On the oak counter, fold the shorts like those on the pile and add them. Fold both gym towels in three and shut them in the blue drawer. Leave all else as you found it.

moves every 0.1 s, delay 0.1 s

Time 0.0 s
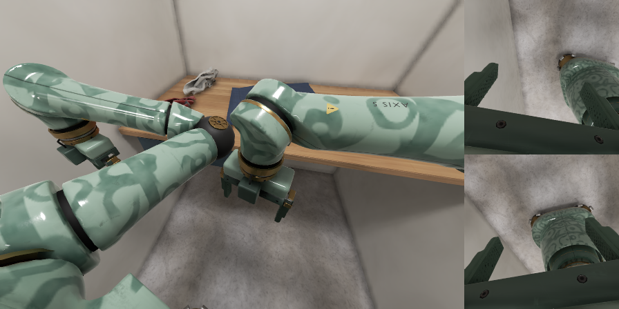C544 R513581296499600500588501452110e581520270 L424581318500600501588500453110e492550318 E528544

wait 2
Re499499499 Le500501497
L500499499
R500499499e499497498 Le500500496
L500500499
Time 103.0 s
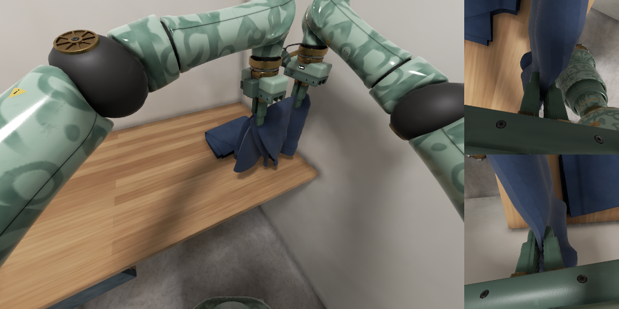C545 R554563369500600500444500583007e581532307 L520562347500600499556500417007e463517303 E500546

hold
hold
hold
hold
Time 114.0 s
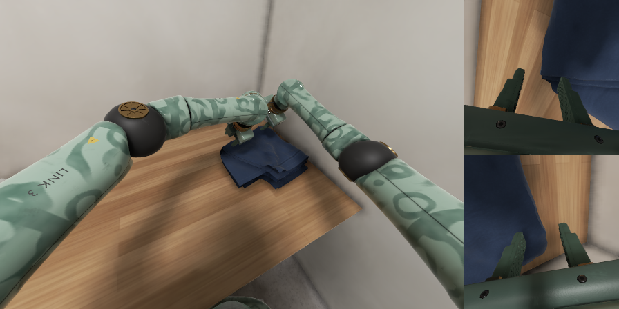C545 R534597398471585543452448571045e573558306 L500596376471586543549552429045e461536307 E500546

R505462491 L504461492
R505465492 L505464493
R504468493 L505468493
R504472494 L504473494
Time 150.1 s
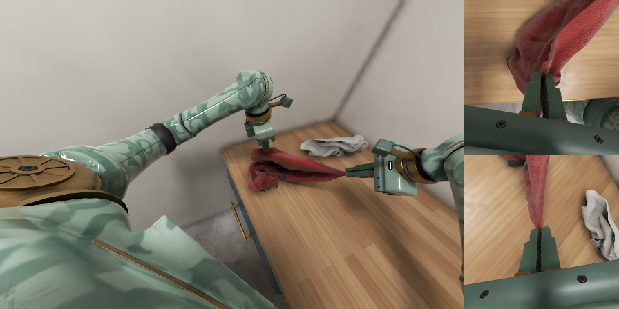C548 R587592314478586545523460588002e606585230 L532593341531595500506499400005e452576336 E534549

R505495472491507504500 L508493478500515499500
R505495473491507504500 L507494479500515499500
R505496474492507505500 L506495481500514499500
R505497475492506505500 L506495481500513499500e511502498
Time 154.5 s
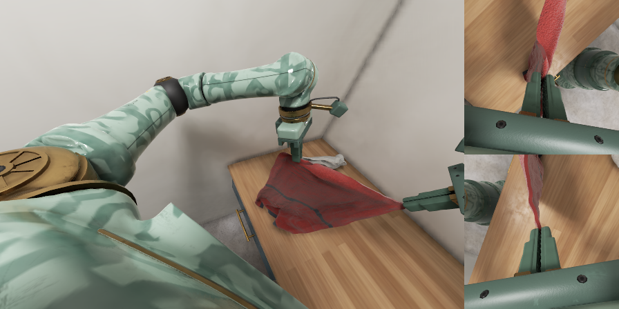C548 R601584290472594520556499583002e630552210 L549584325528594481444500417005e464550346 E534549

R500493499e499488498 L500493500e497486500
Re500495499
hold
hold
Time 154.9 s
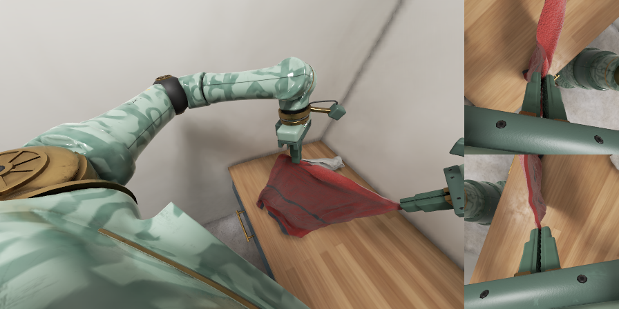C548 R601586290472594519556499583002e630551210 L549586325528594481444500417005e463548346 E534549

R499499500
hold
hold
E486499
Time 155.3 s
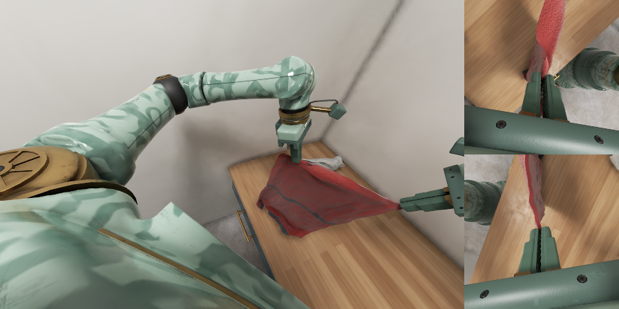C548 R601586290472594520556499583002e630551210 L549586325528594481444500417005e463548346 E534549

E459497
E425494
R500499499 E399492
E390491
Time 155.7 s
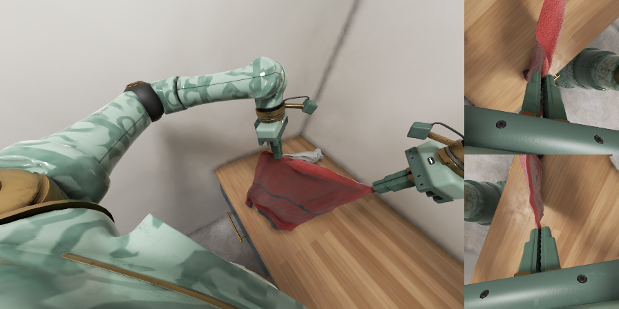C547 R584587312468594512534499594002e632551242 L526586333532594489466500406005e437548333 E520548

E403492
E433494
hold
hold
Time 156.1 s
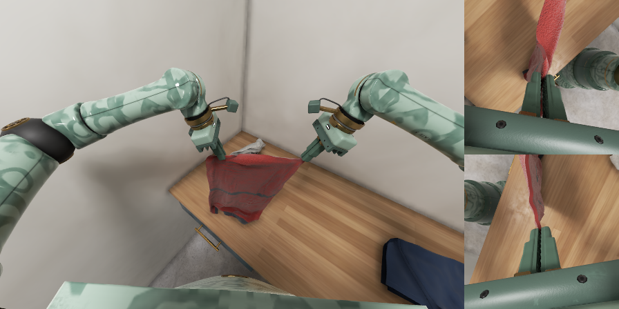C546 R555587334466594501502499600002e623551282 L493586335534594499498500400005e409549307 E502546

hold
hold
hold
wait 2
B496500495
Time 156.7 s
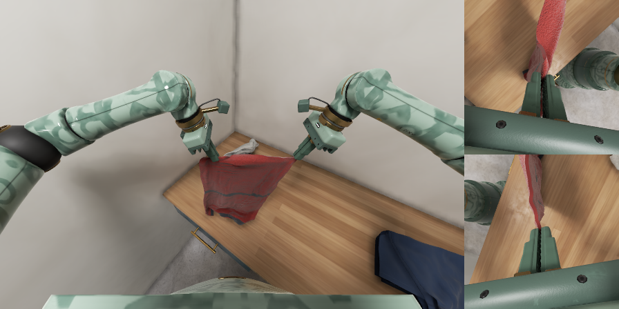C545 R552587335466594500499499600002e621552285 L490587335534594500500500400005e407549304 E500546

B488500484
L500499498 B478500470
R501498496500501500500 B469501457
B460502445
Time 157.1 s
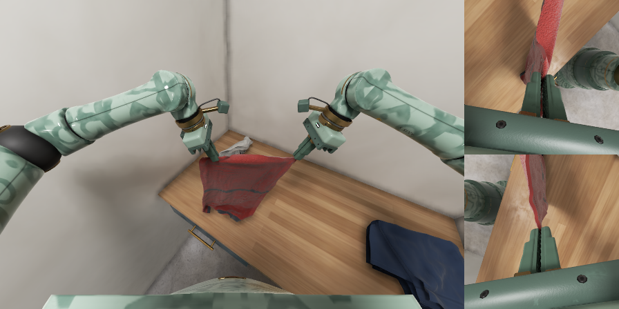C545 R552587335466594500499500600002e621551288 L490587335534594500500500400005e406549303 E500546

B453502436
B449503429
B446503425
B444504422
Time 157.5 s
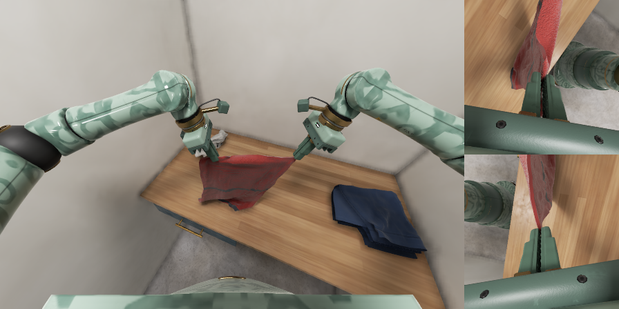C545 R552587335466594500500500600002e621551285 L490587335534594500500500400005e407549304 E500546

B443503422
B446503426
B451503433
B457503441
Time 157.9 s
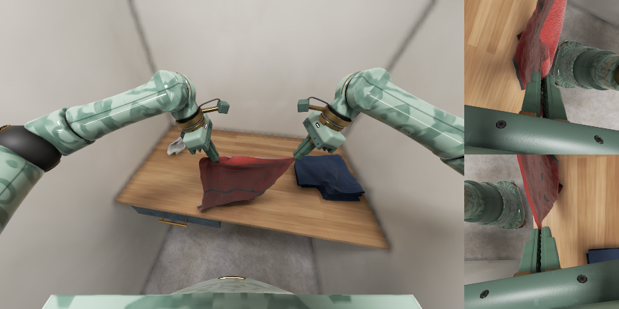C545 R552587335466594500500500600002e621552287 L490586335533594501501500400005e406549305 E500546

R498500502 B465501451
B473500462
B483500476
hold
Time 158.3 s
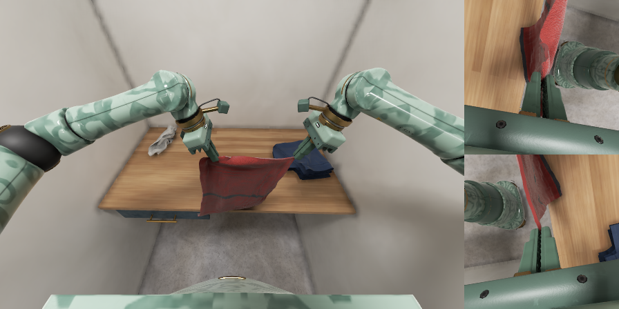C545 R552587335466594500500500600002e620552289 L490586335534594501501500400005e406549305 E500546

hold
hold
hold
hold
